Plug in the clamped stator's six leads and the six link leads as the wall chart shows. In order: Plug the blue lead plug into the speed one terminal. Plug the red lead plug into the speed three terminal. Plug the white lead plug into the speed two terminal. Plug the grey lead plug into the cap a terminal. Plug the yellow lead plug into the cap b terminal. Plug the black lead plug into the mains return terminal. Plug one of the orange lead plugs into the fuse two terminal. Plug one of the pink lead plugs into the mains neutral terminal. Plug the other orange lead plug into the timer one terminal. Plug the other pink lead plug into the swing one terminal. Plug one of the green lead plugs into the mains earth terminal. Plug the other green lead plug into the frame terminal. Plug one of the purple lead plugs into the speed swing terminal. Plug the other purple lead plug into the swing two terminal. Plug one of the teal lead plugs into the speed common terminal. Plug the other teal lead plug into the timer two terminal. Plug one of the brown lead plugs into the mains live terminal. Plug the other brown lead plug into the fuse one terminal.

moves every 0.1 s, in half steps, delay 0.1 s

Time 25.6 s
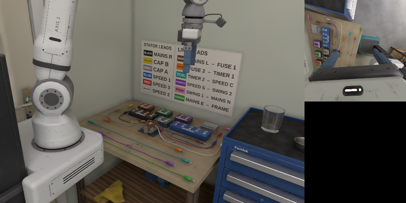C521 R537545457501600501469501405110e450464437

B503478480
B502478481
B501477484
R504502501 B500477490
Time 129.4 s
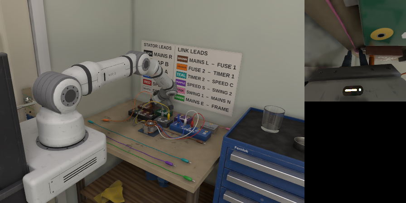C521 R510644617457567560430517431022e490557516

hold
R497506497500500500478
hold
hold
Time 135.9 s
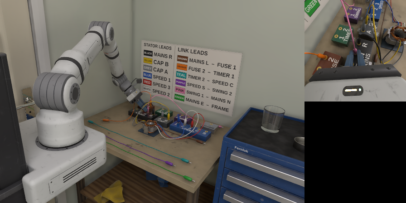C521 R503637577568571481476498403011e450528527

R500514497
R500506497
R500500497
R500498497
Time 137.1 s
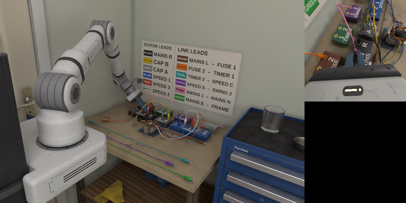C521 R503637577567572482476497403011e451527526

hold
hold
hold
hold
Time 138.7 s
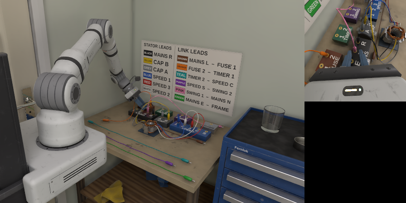C521 R499633578567572481475497403023e449525526

R453456510501498507500
R470470504503498514500
R479480499504500524500
R475482491506500534500
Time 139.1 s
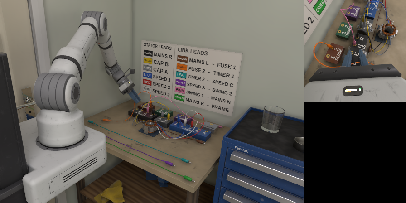C521 R490625580562577483477497403023e444518523

R469482486507498538500
R469484480507498538500
R472488477506498540500
R472492474506498540500
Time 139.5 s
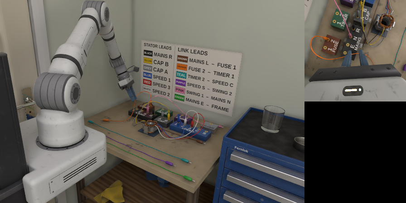C521 R484621576539591487479495402023e447508517

R472496472508500540500
R470500470508500540500
R470502470506498540500
R472504472506498540500
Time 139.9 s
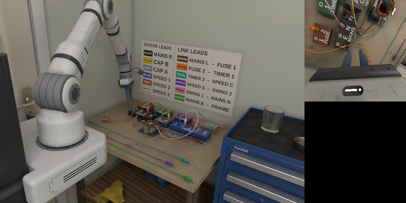C521 R478621571515599493481495402023e452500510

R472508472506498540500
R473510470507498538500
R473512470507498538500
R473516473506498540500
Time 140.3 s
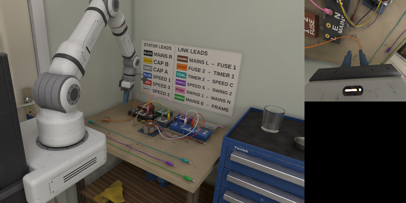C521 R472622565487599497485495401023e458498506

R475518477507498541500
R476522479507498541500
R476524482507498538500
R477524486507498538500
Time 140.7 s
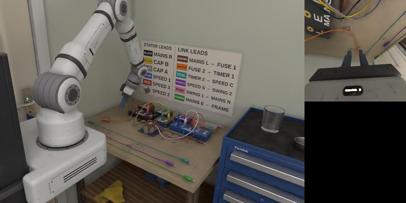C521 R466627559456590502488496401023e466501506

R479524490507498538500
R482524493506500540500
R484520496506500540500
R487516499507498538500
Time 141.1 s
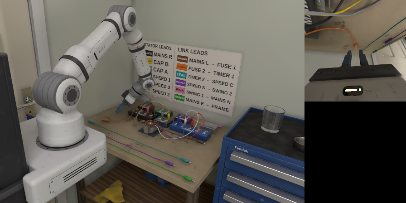C521 R463632558435576505490498401023e475511509

R490510499507498530500
R494506497504500518500
R497500500501500510500
hold
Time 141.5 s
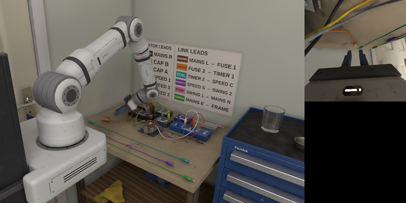C521 R461634557420559507491500400023e481521511

R500500500
hold
R496500499
R482504501
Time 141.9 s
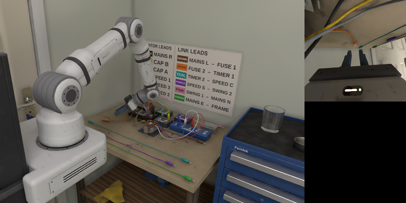C521 R461634558419558507491500400023e481522512

R463512503500498500500
R445522504
R439532504500498500500
R453538504
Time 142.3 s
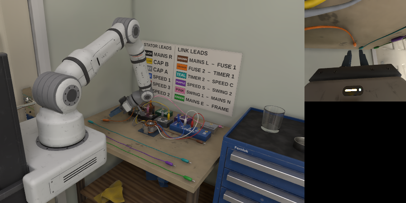C521 R453637558419558507492500400023e478522514

R472538503500498500500
R487530501
R496518499
R499508499
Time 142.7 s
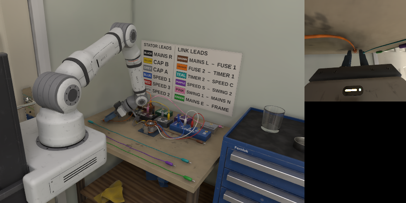C521 R446644559419558505493500400023e475528518

hold
hold
R501500501500500500477
hold
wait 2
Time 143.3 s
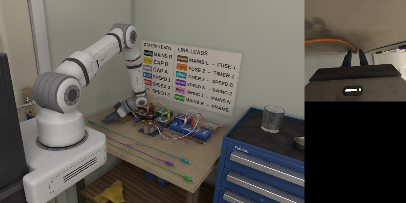C521 R446645559419558505493500400023e475529519

hold
hold
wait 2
R499494499
R500482500500500497500
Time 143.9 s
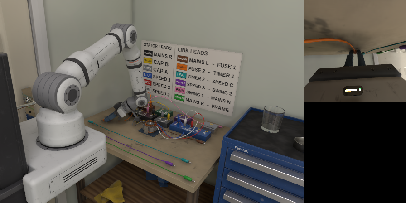C521 R446645559419558506493500400012e475529519

R506466503499502493500
R513452504496504487500
R524444510492506477500
R535442516489508472500
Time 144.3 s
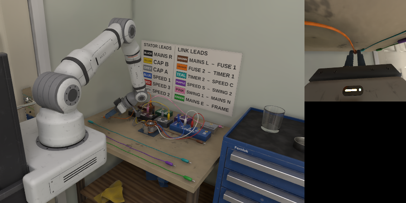C521 R448639559422562506491499400012e473521516

R545446520487510467500
R554452523489510466500
R561460527489510466500
R565466529487510465500
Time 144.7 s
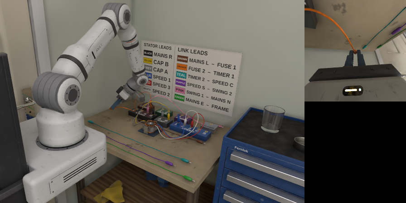C521 R457627563438579505484493402012e469508510

R569472530487510465500
R572476530489510466500
R573480531487510467500
R573484531486510466500
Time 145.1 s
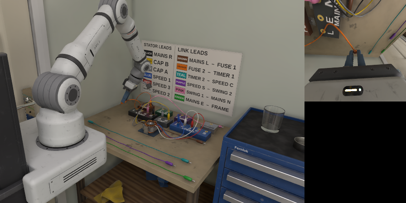C521 R469622569457590502475490404012e466504508

R573488531487510465500
R573490531489510466500
R576494531489510466500
R576498531487510465500
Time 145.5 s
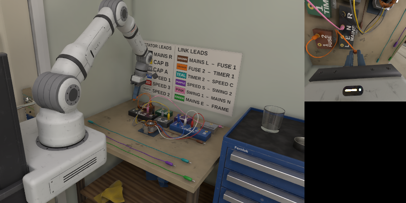C521 R487618576483598494464488407012e466507511

R576500531487510465500
R576504531489510466500
R575508530489510466500
R573512529487510465500
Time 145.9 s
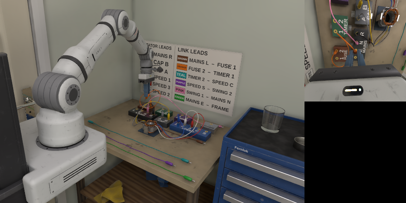C521 R502617582505599486455490411012e467517516

R571518529487510465500
R565526526489510466500
R551530520489510466500
R537530511489508466500
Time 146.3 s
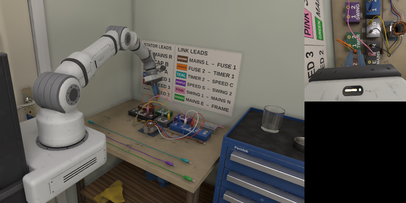C521 R519621589530592475445495416012e469534523

R518524504490506473500
R508516500493504482500
R501508499
R500502500500502497500
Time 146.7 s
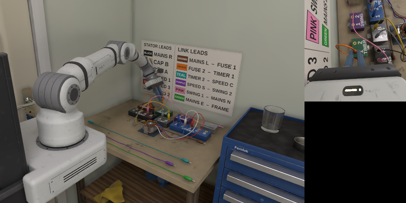C521 R524626591545583467440501420012e467548527

hold
hold
R500514497
R501524499
